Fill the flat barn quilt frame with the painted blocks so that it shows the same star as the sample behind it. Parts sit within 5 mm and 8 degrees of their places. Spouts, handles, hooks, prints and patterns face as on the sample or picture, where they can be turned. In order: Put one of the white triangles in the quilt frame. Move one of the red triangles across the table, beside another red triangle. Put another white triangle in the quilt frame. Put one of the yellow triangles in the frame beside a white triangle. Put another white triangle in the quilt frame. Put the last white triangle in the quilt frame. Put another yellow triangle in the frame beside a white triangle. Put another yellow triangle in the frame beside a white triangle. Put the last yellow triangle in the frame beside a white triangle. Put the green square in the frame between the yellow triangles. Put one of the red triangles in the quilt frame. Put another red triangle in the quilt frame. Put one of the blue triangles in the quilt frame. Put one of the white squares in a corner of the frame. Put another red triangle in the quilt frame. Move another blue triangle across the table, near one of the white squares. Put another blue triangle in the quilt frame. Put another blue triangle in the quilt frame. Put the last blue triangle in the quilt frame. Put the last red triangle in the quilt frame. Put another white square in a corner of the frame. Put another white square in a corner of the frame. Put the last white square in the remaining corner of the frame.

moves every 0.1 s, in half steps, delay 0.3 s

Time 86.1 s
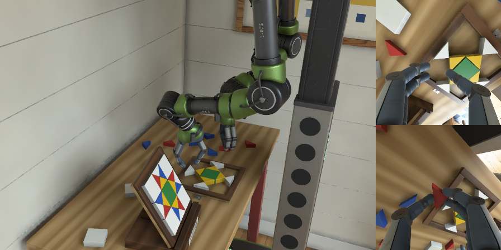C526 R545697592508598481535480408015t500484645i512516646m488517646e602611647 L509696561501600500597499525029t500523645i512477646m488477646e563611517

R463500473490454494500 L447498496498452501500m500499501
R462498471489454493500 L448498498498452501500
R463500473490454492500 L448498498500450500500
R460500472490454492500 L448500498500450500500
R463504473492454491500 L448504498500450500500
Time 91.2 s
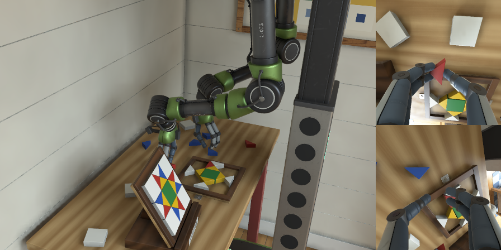C526 R528697596522595478566469432029t500477646i512522647m488523647e598613636 L492697561497600492541508591016t500517645i512485646m488484647e561612522

R507500570513546506500 L601500506483498507500
R507500570515548505500 L596500506485498506500
R507500570515548505500 L594500505486498508500
R507500570515548505500 L586500505488498507500
R507500570515548505500 L582500505487498505500i500504499m500506498
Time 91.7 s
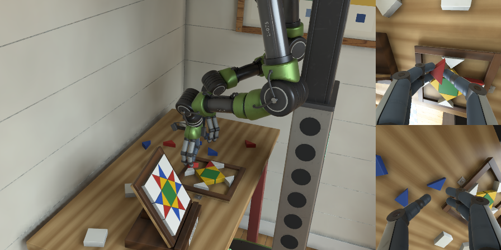C526 R529697611509598481540479411029t500477646i512522647m488523647e605611638 L513696562491597479539522589015t500517645i512485646m488484647e571608506

R507500570515548503500 L576502504489496504500
R505500571514546501500 L573504506489496504500
R505504571516546500500 L573506506489498504500
R505508571515546498500 L573510506489498504500
R504516562513542499500 L568514504489498504500
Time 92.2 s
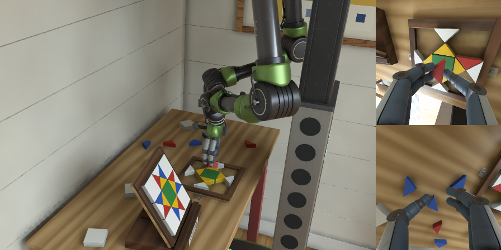C526 R530697625501599489507489401029t500477646i512522647m488523647e609611636 L530696563487594470537533587015t500517645i512485646m488484647e561605491

R504522554512536497500 L558518503490498503500
R503526537509526499500 L541518503
R503524524506516499500 L528516500496498500500
R503516512 L514510501
R502508503502504499500 L507506500
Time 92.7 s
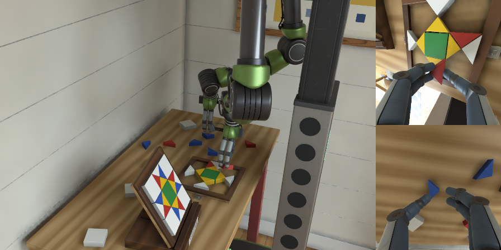C526 R530700639500600498478498403029t500477646i512522647m488523647e607611632 L543699564484591462534541584015t500517645i512485646m488484647e546606491

hold
R502500499
hold
hold
R499516503 L499502498
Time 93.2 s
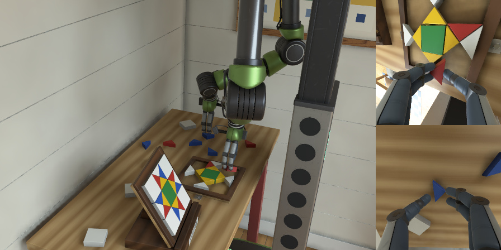C526 R530702641500600500472500404029t500477646i512522647m488523647e604612631 L546701564484591461534542584015t500517645i512485646m488484647e543607493

R499532503 L496508498501498502500
R498540501 L495516499
R500536500t500504500i500496500m500495500 L496522500
R500526500t500505500i500495500m500494500 L497524499
R500516500t500505500i500495500 L499522498
Rt500505500i500495500m500494500 L500516493
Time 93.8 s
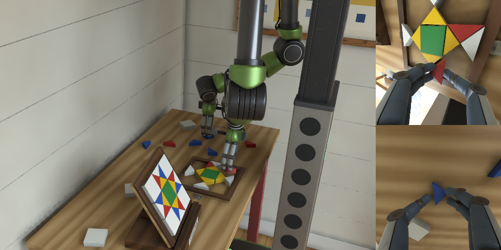C526 R530707641501600500472500404029t500477646i512522647m488523647e602612631 L545702564484591461533542585015t500517645i512485646m488484647e543607493

Rt500505500i500495500m500495500 L499508491t500497499i500503499m500505498
Rt500502499i500498499m500498499 L499504491t500499500i500501500m500502500
Rt500505498i500496498m500496498 Lt500501500i500499500m500499500
Rt500506497m500495498 L501500497t500502500i500498500m500497500
Rt500507497i500495498m500494498 Lt500503500i500496500m500496500
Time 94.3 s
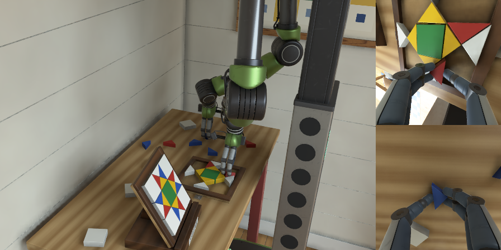C526 R530710641500600500472500404016t500483646i512517647m488516647e600613631 L544706563484591461533542585016t500517645i512485646m488484647e543608494

Rt500506498i500495499 Lt500504500i500495500m500495500
Lt500504500i500494500m500495500
Li500496500m500497500
hold
hold
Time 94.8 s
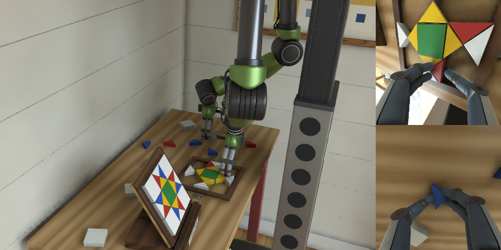C526 R530710641500600500472500404015t500484645i512516646m488516647e600613631 L544706563484591461533542585024t500521645i512481647m488480647e544607494

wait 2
R502496499 L502498499
R502484499 L502486499
R501468495498500501500 L497470499501498502500t500504500i500495500m500496500
R506448478495500503500 L476454507504492500500t500513500i500487500m500487500
R508436454492500502500 L450448513508484498500t500518500i500482500m500482500
R511440424487502505500 L420456522513476495500
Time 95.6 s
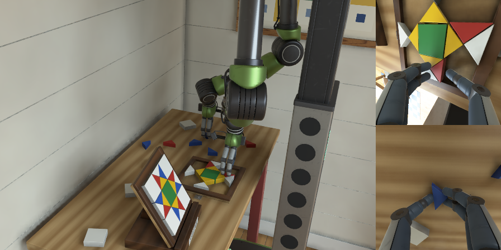C526 R530709641500600500472500404015t500484645i512516647m488516647e601613631 L544705563484591461533542585029t500524645i512478647m488478647e543607493

R512454398482504506500 L397470526518476494500
R511472380478506506500 L382484528522480494500
R504486372476506507500 L375492532523486496500
R496496370476506507500 L370496532523494496500
R484500370475506508500 L370498532523502496500
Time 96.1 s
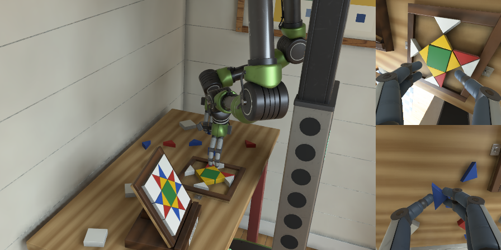C526 R532698628497600493471492405015t500484645i512516647m488516647e607611634 L531697566492594467522534591064t500541645i512460647m488460647e555606492

R472502370475508508500 L369500530523510496500
R465502372475508508500 L370500532523516496500
R454504374475506508500 L372502531522520494500
R448506380476506507500 L376506529522522494500
R449512393478506506500 L390514525519522493500
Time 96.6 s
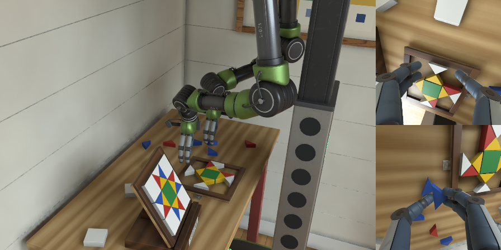C526 R530697601491597477468475409015t500484645i512516647m488516647e602612638 L505696573497598483522517596065t500542645i512460647m488459647e564610509

R456518412482504506500 L408522521518520494500
R469520439487502505500 L437524516511514496500
R481520464492502502500 L464522510506508499500
R493512481 L487514505
R499506494 L498508501
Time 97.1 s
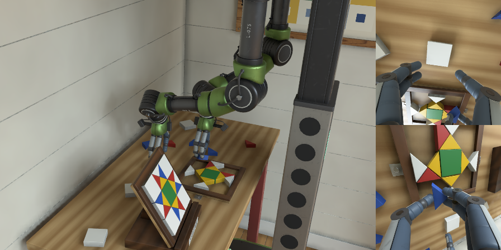C526 R520699578485592464466461415015t500484645i512516647m488516647e590614632 L481699579500600498537502593065t500542645i512459647m488459647e549614525

hold
hold
hold
hold
R502500499
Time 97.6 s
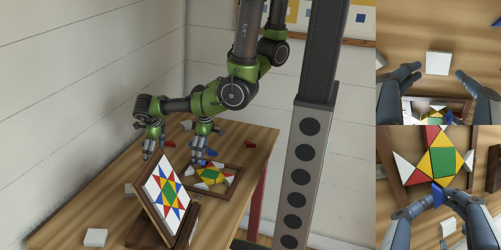C526 R518701575484591461465458416015t500484645i512516647m488516647e586614629 L478702579500600499539500592065t500542645i512459647m488459647e543614528

hold
L503498501
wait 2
R503502501 L498508501500502500500
R503506501498500501500 L494516501503504501500
R502512499 L494524501
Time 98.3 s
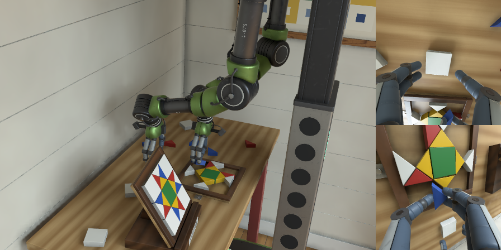C526 R518701575484591461465458416015t500484645i512516647m488516647e586614629 L478702579500600499539500592065t500542645i512459647m488459647e543614528

R502518499 L498526501
R503516498 L500528500
R508512498 L502526499t500496500i500504500m500504500
R508510498 L502522499t500495500i500505500m500505500
R505512497 L502514499t500495500i500505500
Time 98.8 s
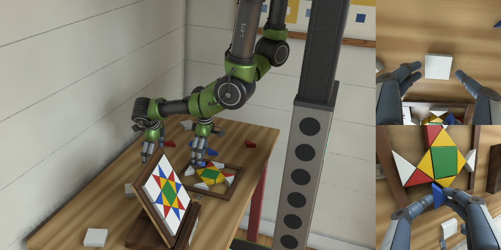C526 R518703575484591461465458416015t500484645i512516647m488516647e586614629 L477705580500600500541499591065t500542645i512459647m488459647e540613529

R499510494 Lt500495500i500505500m500505500
R495506491t500504499i500496498m500496499 Lt500499500i500501500m500501500
R496502493t500501500i500499500m500499500 Lt500496500i500503500m500503500
Rt500499500i500501500m500501500 Lt500493499i500505499m500505499
Rt500498500i500502500m500502500 L503500501
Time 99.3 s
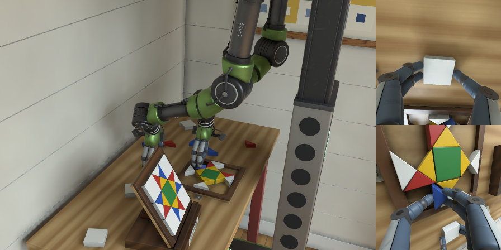C526 R519706574484591461465458416015t500484645i512516647m488516647e585614629 L477710580500600501541499591056t500537645i512464647m488464647e539613530

R502500499t500497500i500504500m500503500 Lt500493499i500506499m500506499
Rt500496500i500505500m500505500
Rt500496500m500505500
Rt500497500
Rt500498500
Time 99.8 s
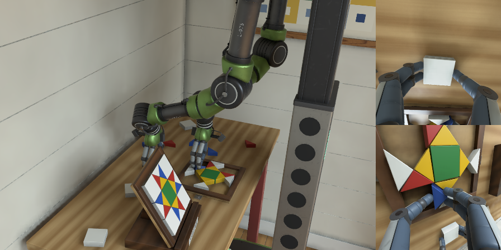C526 R518706573484591461465457416020t500481645i512518647m488518647e584614628 L477710580500600501541499591053t500535645i512465646m488465647e539613530

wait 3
R503496501 L502498499
R503484501 L502488499
R506468503 L504476500
R523454519504504500500 L512460500
R547448540510508497500 L522448501
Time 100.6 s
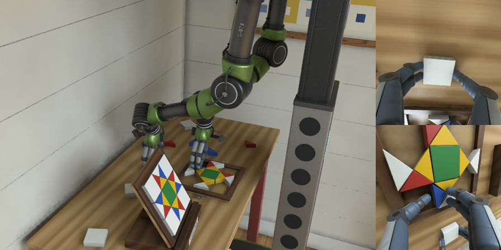C526 R518706573484591461465457416029t500477645i512522647m488522647e584614628 L477710580500600501541499591053t500535645i512465646m488465647e539613530

R572458564515512494500 L540442502498498501500
R591472581518516492500 L560446504
R602486591520518491500 L576458504
R606494593521520488500 L584472504
R606498593521520488500 L588484504500498500500
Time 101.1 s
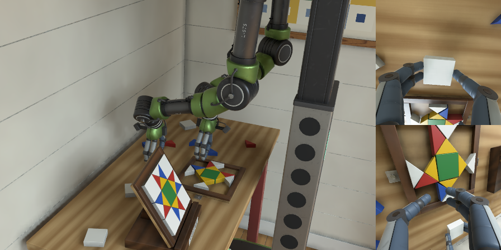C526 R524698579484592465462462416029t500477645i512522647m488522647e591613633 L480702580500600500540500592053t500535645i512465646m488465647e544614528

R604500594522520487500 L590494503
R604500594521518485500 L592498502
R604500594520518486500 L592502502501498497500
R604502594519518484500 L592506502
R603506593519520484500 L589510501
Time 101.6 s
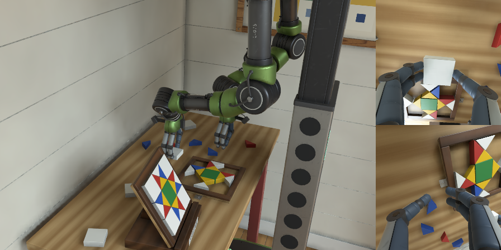C526 R545697599488597481448477418029t500477645i512522647m488522647e606610645 L497696581500600499539501592053t500535645i512465646m488465647e557613519

R593516583517518485500 L578516503500498500500
R576522567515514489500 L564518502
R551526547509510492500 L544520500
R531526528 L525518499
hold
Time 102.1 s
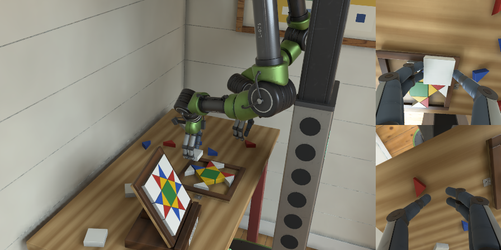C526 R566698619497600495436494424029t500477645i512522647m488522647e619604654 L515698582500600499538501592053t500535645i512465646m488465647e564610508

R505510504502500499500 L504506500
hold
hold
hold
hold
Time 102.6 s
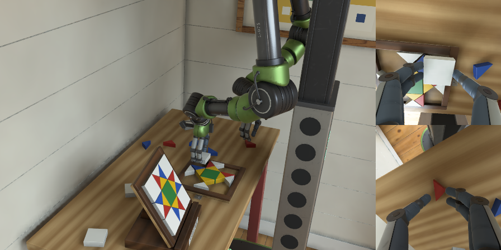C526 R573702625500600500432500427029t500477645i512522647m488522647e623603654 L521701582500600499538501593053t500535645i512465646m488465647e563609505

hold
L499500498
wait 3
R499516498 L496504498502500499500
R499530498 L494508497
R499538498 L495514499
R501536497t500504500i500495500m500495500 L497516499502500499500
R501526497t500505500m500494500 L499514498
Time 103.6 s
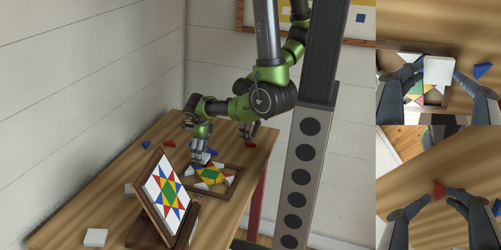C526 R573703625500600500432500426029t500477645i512522647m488522647e622603654 L521701582500600500538500593053t500535645i512465646m488465647e563609505

R500516500t500505500i500495500
Rt500505500i500494500m500494500 L501502495
Rt500505500 L505500488
Rt500503499i500498499m500497499 L506500490495500503500
R502500499t500505498i500496498m500495498 L504502495490500503500
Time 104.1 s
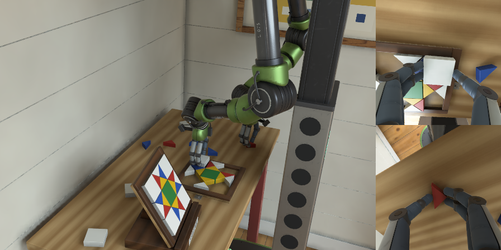C526 R573709625500600500432500426020t500481645i512518647m488518647e619605652 L520704581501600501538499593053t500535645i512465646m488465647e563610507

Rt500505497 L504504502482500508500
R499498498t500507498i500494498m500494498 L503508505477500509500t500495499i500504499m500504499
R499484498 L501506506482500508500t500498500i500501500m500501500
R499468494500502500500m500494498 L500504504t500501500i500499500m500499500
R496448477497508502500 Lt500502500i500498500m500498500
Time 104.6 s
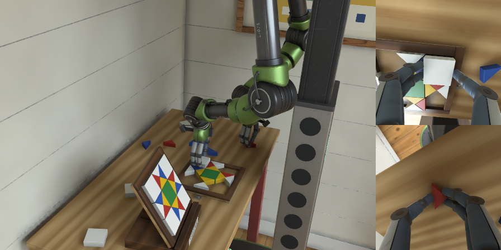C526 R573710625500600500432500426016t500483645i512516647m488516647e619605652 L521705580499600496537504593053t500535645i512465646m488465647e562610506

R490434455496518505500 L502498499t500503500i500497500m500497500
R482440425492528507500 L502484499t500504500i500495500m500495500
R477454405492536510500 L502466499t500496500i500504500m500505500
R473474391491542512500 L499438498i500505500m500505500
R471488387491544512500 L498414497500498500500t500495500i500505500
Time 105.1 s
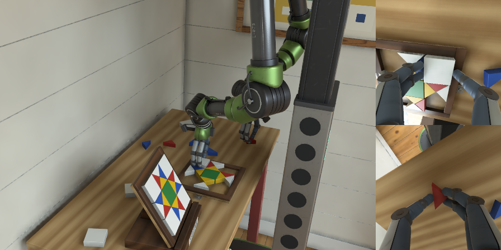C526 R572703622499600499429498429015t500484645i512516647m488516647e620604655 L521705581496599488537513592057t500538645i512463646m488463647e559610506

R469496388491544512500 L495390496500496500500t500496500i500505500m500504500
R465498389491544512500 L493374495500492500500t500497500i500502500
R461500391492546514500 L489366493502490499500t500498500i500503500
R456500394493546516500 L487364489502486499500t500497500m500503500
R451500397495546515500 L481366488503482498500t500500501m500501500
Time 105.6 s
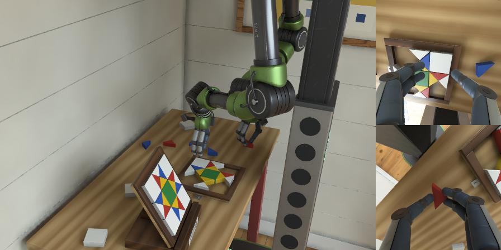C526 R566697601489599495413488452015t500484645i512516647m488516647e609607656 L520692581496599488536513592050t500534645i512466647m488467647e562609502

R446498397495544515500 L476366484503478498500t500501500
R443498399497544515500 L470368481503472498500t500501500
R440500401497544515500 L464372477506466499500
R437500405498544517500 L457388474506460499500
R434500407500544516500 L452406470507456500500
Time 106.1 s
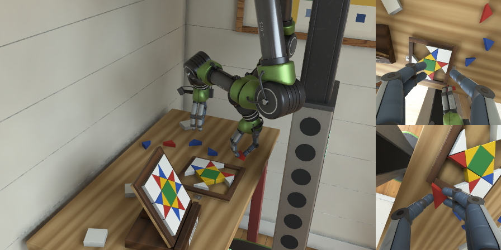C526 R557697578477597496404477483015t500484645i512516647m488516647e597612646 L517664579498599490527510596046t500532646i512469647m488469647e567607499

R429502407500544516500 L450432469507454500500
R427506411502544515500 L450456469507454500500
R432512419504540514500 L456478472507460500500
R443516431503534512500 L464490477507466500500
R460518452501524509500 L474496483505474501500
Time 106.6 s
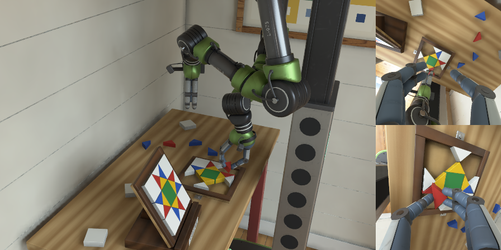C526 R542697557465594507408465517015t500484645i512516647m488516647e584613626 L507641573501600496496504600046t500532645i512469647m488469647e573607506

R476518470500514504500 L482498490504482502500
R488512488 L493500495501490502500
hold
R500502500 L501500502
hold
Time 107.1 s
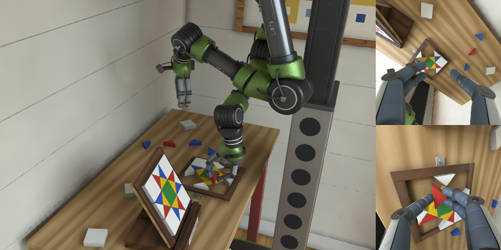C526 R532700545462591516415458534015t500484645i512516647m488516647e577612613 L501639568501600500476500597046t500532645i512469647m488469647e576607509

hold
hold
hold
hold
R502500503 L504498502
hold
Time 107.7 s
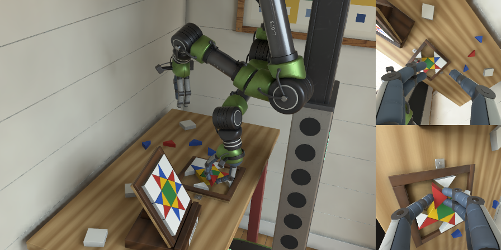C526 R531701544462591516416458534015t500484645i512516647m488516647e577611612 L500639568501600500474500596046t500532645i512469647m488469647e576607509

hold
L502500503
hold
L501500502
hold
R500500500
R498502501499500503500
R499508503
R500518504
R502524503
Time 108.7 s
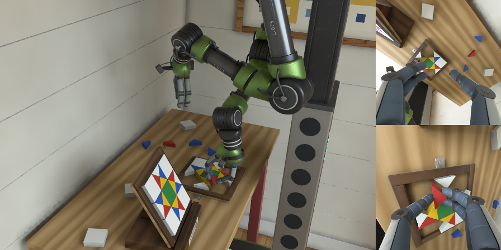C526 R531701545462591516416458534015t500484645i512516647m488516647e577612612 L501639568501600500474500597046t500532645i512469647m488469647e576607509

R501524502
R497518502
R492510502
R492506502t500503499i500497499m500497499
Rt500499500i500499500m500499500
